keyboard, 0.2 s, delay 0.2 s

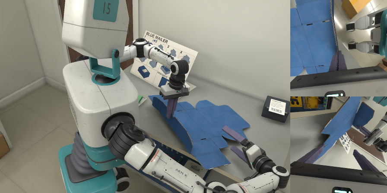R 379 834 777, -39 21 90, -45 -89 2, 128. L 124 818 914, -10 99 -5, -90 -11 -41, 2. Base. Camera 951, 0 61 79, 100 -1 0

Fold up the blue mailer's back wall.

L> a1 r3 w1 x2
